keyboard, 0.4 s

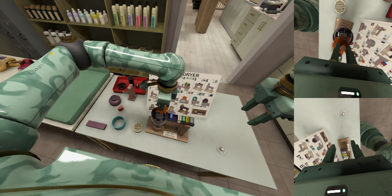R 360 307 164, -1 100 -1, -23 -1 -97, 48. L 71 387 258, 0 100 0, 22 0 98, 20. Base. Head 12 52. Camera 642, 0 79 61, 100 0 0

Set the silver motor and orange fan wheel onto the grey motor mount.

L> f10 s1 x10
